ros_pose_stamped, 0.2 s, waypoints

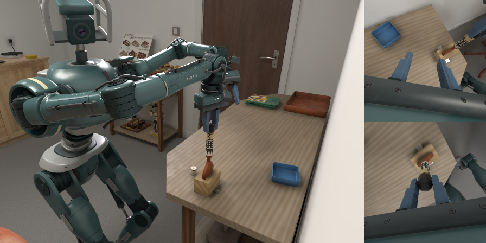R 496 67 252, 0 1 -100, -49 -87 -1, 27. L 513 243 289, 44 -47 -77, -73 -68 0, 49. Base. Camera 738 -661 608, -39 83 -40, 90 43 1
right_pose: {position: {x: 0.4958, y: 0.0669, z: 0.2521}, orientation: {x: -0.968, y: 0.251, z: 0.002, w: 0.003}}
right_gripper: {position: 0.0267}
left_pose: {position: {x: 0.5130, y: 0.2427, z: 0.2888}, orientation: {x: 0.863, y: -0.374, z: 0.312, w: 0.136}}
left_gripper: {position: 0.0485}
base: {forward: 0.0000, left: 0.0000, turn_left: 0.000}

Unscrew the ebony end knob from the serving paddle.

right_pose: {position: {x: 0.4958, y: 0.0669, z: 0.2521}, orientation: {x: -1.000, y: 0.018, z: 0.002, w: 0.003}}
right_gripper: {position: 0.0169}
left_pose: {position: {x: 0.5129, y: 0.2427, z: 0.2889}, orientation: {x: 0.863, y: -0.374, z: 0.312, w: 0.136}}
base: {forward: -0.0001, left: 0.0000, turn_left: 0.000}
